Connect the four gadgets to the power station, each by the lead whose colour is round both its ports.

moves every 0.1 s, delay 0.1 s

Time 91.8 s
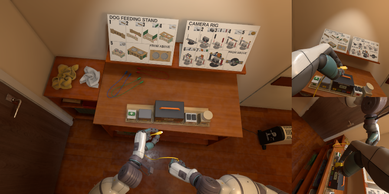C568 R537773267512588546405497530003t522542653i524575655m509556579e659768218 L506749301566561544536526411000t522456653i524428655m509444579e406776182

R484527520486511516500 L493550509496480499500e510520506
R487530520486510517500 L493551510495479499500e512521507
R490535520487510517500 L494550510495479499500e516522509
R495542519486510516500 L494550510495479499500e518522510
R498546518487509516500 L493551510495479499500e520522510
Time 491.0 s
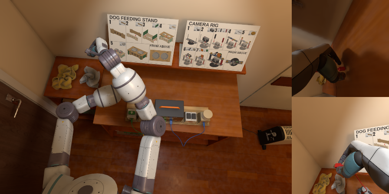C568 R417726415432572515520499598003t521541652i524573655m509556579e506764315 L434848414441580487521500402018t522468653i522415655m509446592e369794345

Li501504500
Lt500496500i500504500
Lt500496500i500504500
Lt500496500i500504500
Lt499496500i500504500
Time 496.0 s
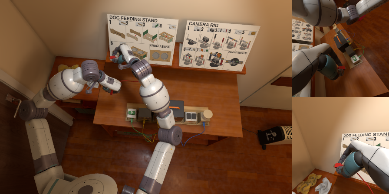C568 R452736411435573521502474596003t522541652i524573655m509556579e533783305 L444763371480598507402479504000t521456652i524427654m509445579e337757338

R527507497505496499500 L511481501486499503500
R525507497505496499500 L509484501487498502500
R521506498504497499500 L507487501488497502500
R517504499503498499500 L505489501490497502500
R512504499502498500500 L504492501493498502500
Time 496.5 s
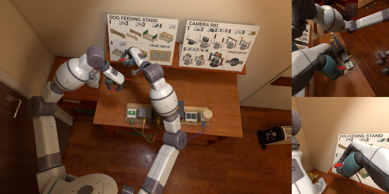C568 R465739410435572524496465594003t522541652i524573655m509556579e541790300 L449753370476596483403477509000t522456652i524427654m509445579e351752342

R508502499502499500500 L503495500496499501500
R505501500 L502498500
hold
hold
hold
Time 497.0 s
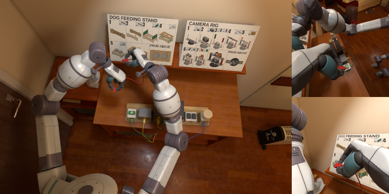C568 R469740410435572525494463593003t522541652i524573655m509556579e542792299 L450750370475594476403477509000t522456652i524427654m509445579e355751343

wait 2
B499498500
B497496499
B494492499
B492489499
B490485499
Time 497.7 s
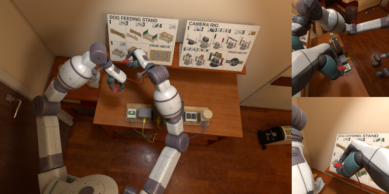C568 R470741408435572525494463593003t522541652i524573655m509556579e544792297 L452750368475594476403477509000t522456652i524427654m509445579e356751341

B488482498
B486480497
R501500499 B484477497
B482474497
B480471497
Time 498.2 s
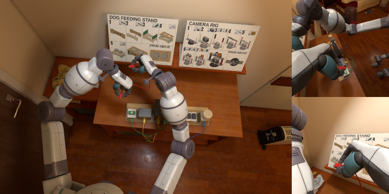C568 R480740398435572525495463593003t522541652i524573655m509556579e551792288 L461750359475594476403477510000t522456652i524427654m509445579e364751333

B479469497
B477467496
B476465496
B474463495
B473461496
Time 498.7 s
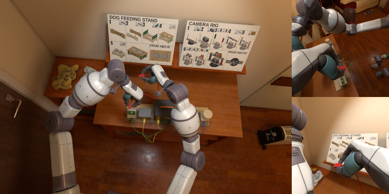C568 R495740382435572526496463593003t522541652i524573655m509556579e565792271 L475750342475594477403477511000t522456652i524427654m509445579e378751319

Rt505523492 B472460495
B472459496
B471459495
B471458495
B471458495
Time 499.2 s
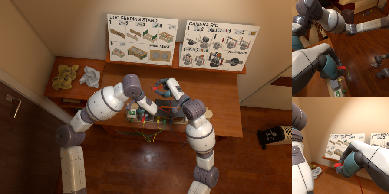C568 R514740361436572527498463593003t522541653i524573655m509556579e582792249 L494750322474594477404476513000t522456652i524427654m509445579e396751300

B471457495
B470458495
B471458495
B472459496
B472460496
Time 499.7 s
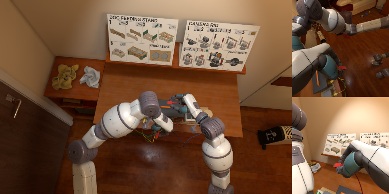C568 R533740339436572528499463593003t522541653i524573655m509556579e599792226 L512750300474594478404476514000t522456652i524427654m509445579e414751280

B473462495
B474463495
B476465496
B477467497
B478469496
